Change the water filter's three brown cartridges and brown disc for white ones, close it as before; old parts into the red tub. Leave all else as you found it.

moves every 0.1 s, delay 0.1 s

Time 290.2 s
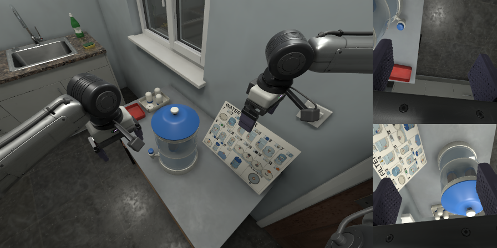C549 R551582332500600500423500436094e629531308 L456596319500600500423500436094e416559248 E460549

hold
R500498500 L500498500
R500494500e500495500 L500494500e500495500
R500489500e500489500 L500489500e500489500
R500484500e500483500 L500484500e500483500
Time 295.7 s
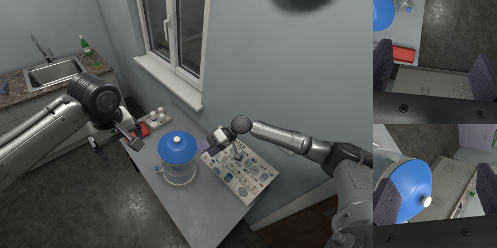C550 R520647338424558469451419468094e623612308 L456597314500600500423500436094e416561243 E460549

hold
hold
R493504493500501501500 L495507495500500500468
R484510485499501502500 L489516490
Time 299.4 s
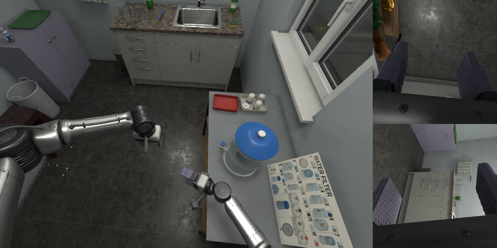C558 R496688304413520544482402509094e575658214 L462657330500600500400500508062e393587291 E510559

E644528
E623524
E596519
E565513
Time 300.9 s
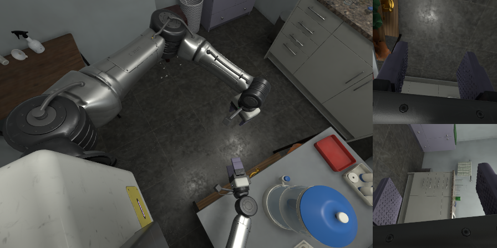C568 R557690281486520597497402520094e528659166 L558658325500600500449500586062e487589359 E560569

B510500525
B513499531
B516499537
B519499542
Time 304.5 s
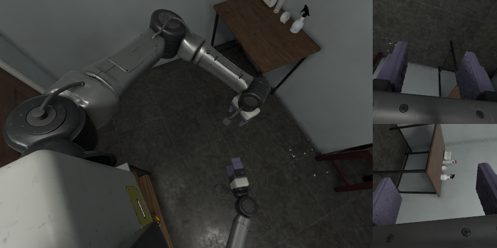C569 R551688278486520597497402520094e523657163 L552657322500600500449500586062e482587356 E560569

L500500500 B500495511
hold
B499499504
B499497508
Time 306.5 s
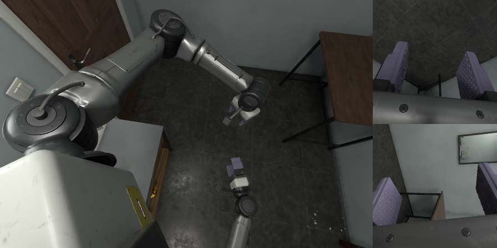C569 R553689277485520597497402519094e526658161 L554657321500600500448500585062e483588354 E560569

B464463585
B461465586
B459467586
B457470586
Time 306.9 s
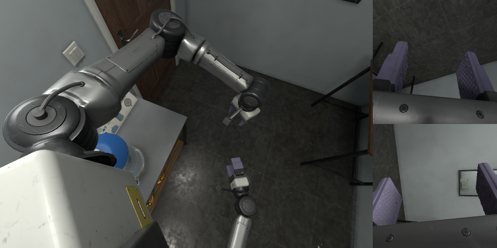C569 R546683277484520597497402519094e520653161 L547652320500600500447500585062e476582353 E560569

B455474585
B454477584
B455480582
B456484580
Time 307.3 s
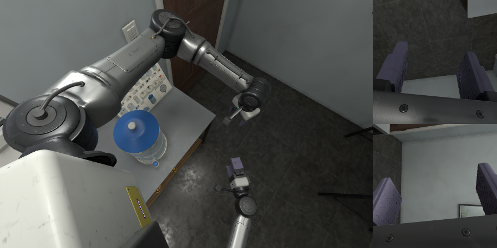C568 R553691278484520597497402519094e527660162 L554660322500600500448500585062e483590355 E560569

B457488577
B459491575
B462494571
B465496567
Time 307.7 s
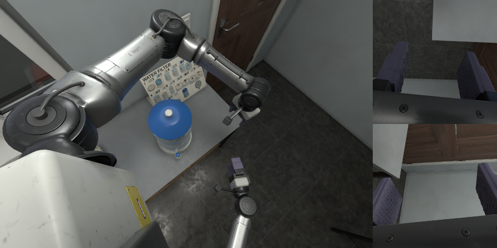C569 R549687278485520597497402519094e522656162 L550655321500600500448500586062e479586354 E560569

B468498563
B470500559
B473501554
B477502548
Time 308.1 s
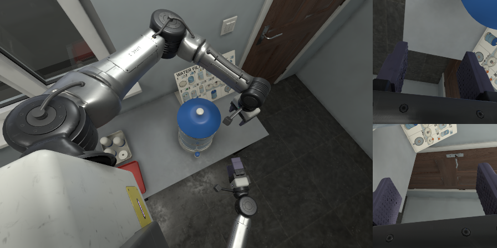C569 R553684277485520597497402519094e525654161 L554653321500600500448500586062e483583354 E560569

B481502543
B484502537
B487503531
B490503524
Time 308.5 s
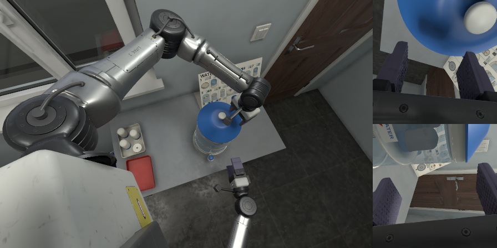C569 R553686276485520597497402520094e525656160 L554655319500600500449500586062e483586353 E560569

B493502518
B495501512
hold
hold
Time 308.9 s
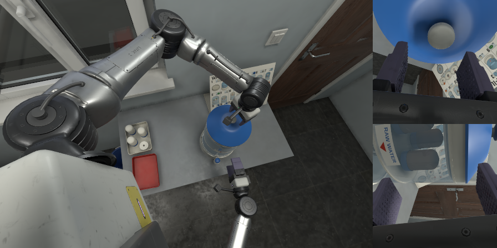C569 R552689276488520597497402520094e521658161 L554657319500600500451500587062e485588355 E560569

hold
hold
hold
L497501499
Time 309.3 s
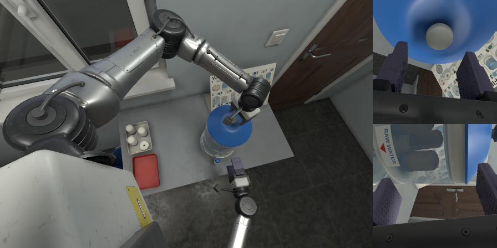C569 R552689276488520597498402520094e521658161 L555657319500600500451500587062e485588355 E560569

L493501498
L491502497
L492503498
L495511499
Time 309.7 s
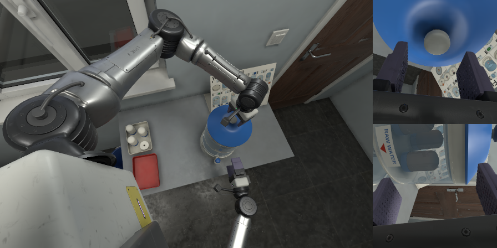C569 R552689276488520597498402520094e521658161 L552658318500600500451500587062e484588356 E560569

L498519500
L500524499
L501522500
L500513500
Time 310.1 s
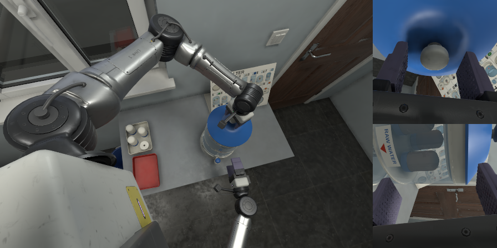C569 R552689276488520597498402520094e521658161 L551665318500600500451500587062e483592355 E560569

L500504500
hold
L500500500500500500460
hold
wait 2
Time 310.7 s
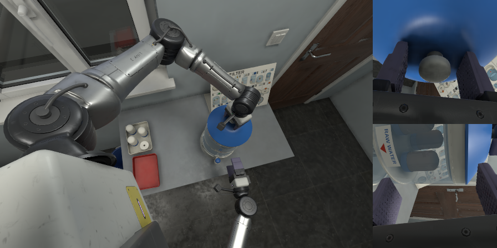C569 R552689276488520597498402520094e521658161 L551668318500600500451500587062e484594354 E560569

hold
hold
hold
hold
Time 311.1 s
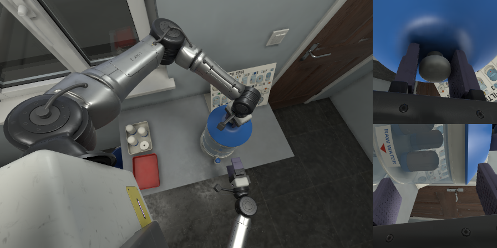C569 R552689276488520597498402520094e521658161 L551668318500600500451500587034e484594354 E560569

L500498500
L500489500
L498477501
L490466504e488480511
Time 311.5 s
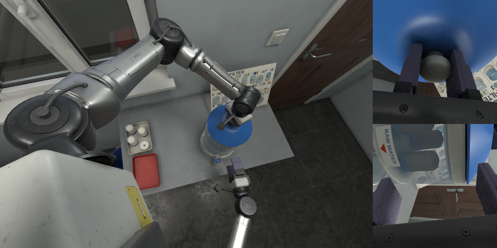C569 R552689276488520597498402520094e521658161 L551666318500600500451500587032e483593354 E560569

L478463507e478477515
L462475511e464483517
L450491513e452490517
L445500515e448494514
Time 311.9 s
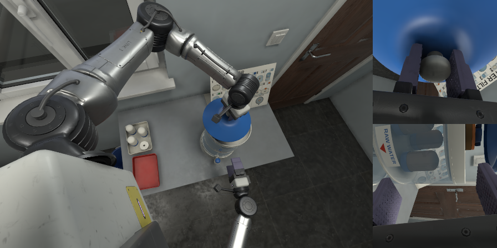C569 R552689276488520597497402520094e521658161 L542653321500600500451500587032e474585360 E560569

L445500515e446493511
L445500515e444491508
L445500515
L446503515
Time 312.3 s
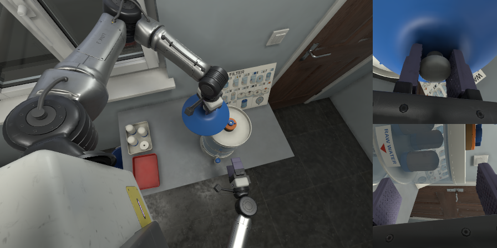C569 R552688276488520597497402520094e521658161 L518653328500600500451500587032e451581366 E560569

L448509514
L460525511
L475541507
L488551504
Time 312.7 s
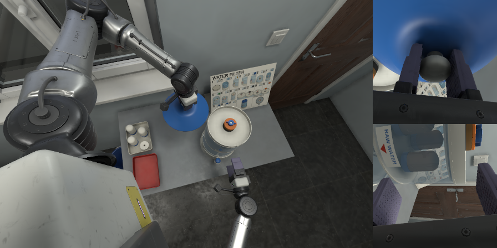C569 R552689276488520597498402520094e521658161 L497658334500600500451500587032e429580365 E560569

L496555501
L499556500e521523498
L500556500e523524497
L499555501e522526495
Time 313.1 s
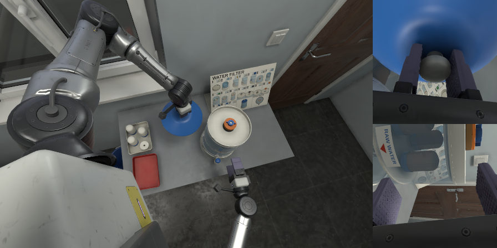C569 R552689276488520597497402520094e521658161 L494682335500600500451500587032e434589364 E560569

L499555500
L499555500
L499555500
L499554501
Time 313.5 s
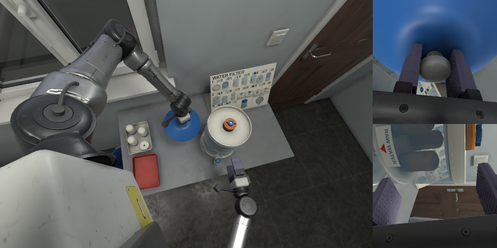C569 R552689276488520597498402520094e521658161 L494707335500600500451500587032e443601361 E560569

L499554501e522532483
L500548500
L500541500
L499534500
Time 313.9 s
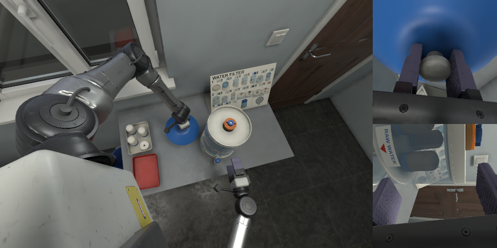C569 R552689276489520597497402520094e521658161 L493730335500600500452500587032e452615353 E560569

L499530500
L501525501
L501521500500500500526
L500513500
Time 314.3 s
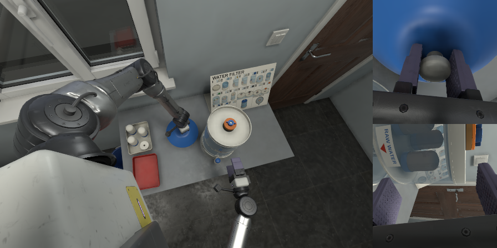C569 R552689276489520597498402520094e521658161 L493744335500600500452500587032e457625346 E560569

hold
hold
hold
hold
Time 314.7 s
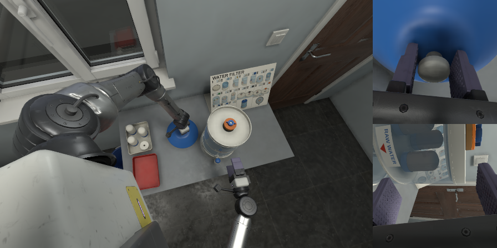C569 R552689276488520597498402520094e521658161 L493747335500600500451500587045e458627344 E560569

hold
hold
L500498501
L500489501
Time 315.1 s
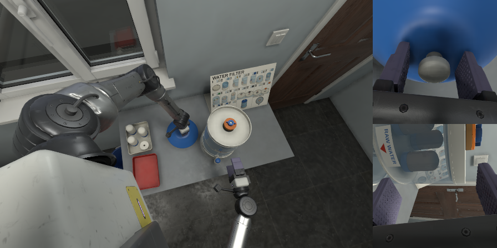C569 R552689276488520597498402520094e521658161 L493747335500600500452500587058e458627344 E560569

L500477500e494482515
L501462500
L502451500
L503446500
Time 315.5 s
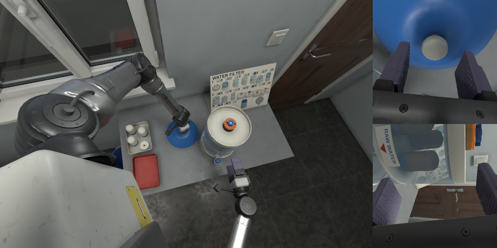C569 R552689276488520597497402520094e521658161 L494735335500600500452500587058e455620350 E560569

L504445499
L505444498e485466518
L505444498e486466516
L505445499e485468513
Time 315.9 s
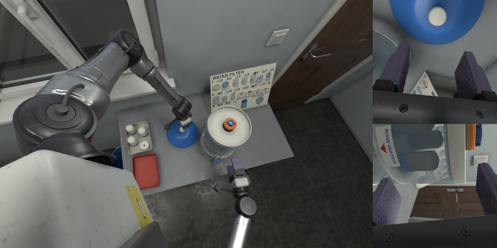C569 R552689276488520597498402520094e521658161 L495711334500600500452500587058e447606359 E560569

L506445498
L506445498
L506445498
L508445498
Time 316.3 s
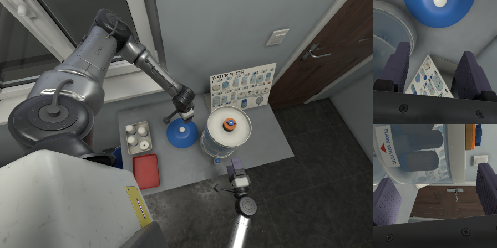C569 R552689276488520597497402520094e521658161 L498687334500600500451500587058e440593363 E560569

L514449496
L528461492e517487504
L543476488
L552489486
